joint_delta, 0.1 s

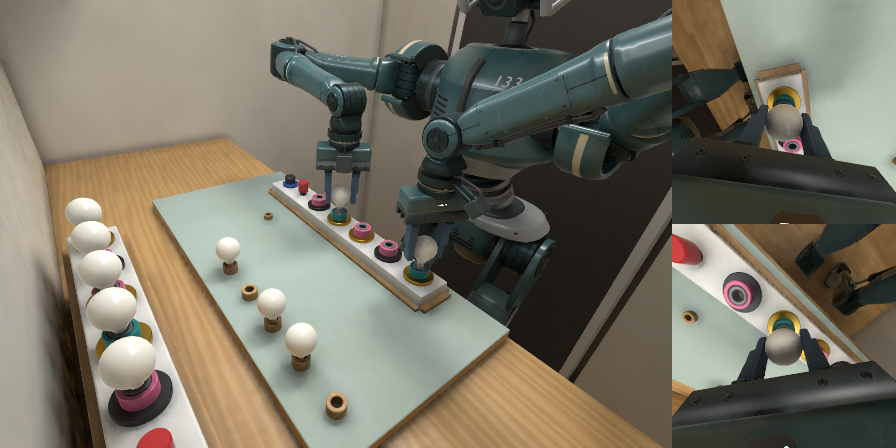R joints 97 44 -99 130 -88 83 -149, 330 -134 931, 0 0 -100, -81 58 0, 44. L joints 126 27 -129 127 -73 56 149, 331 106 930, 0 0 -100, 91 -42 0, 44. Torso joints 369. Base. Camera 775 403 1287, -54 -66 -52, -80 60 5

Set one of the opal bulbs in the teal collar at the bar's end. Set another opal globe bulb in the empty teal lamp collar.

R495499497498494497500497 L495498497499494495502497 B500500500
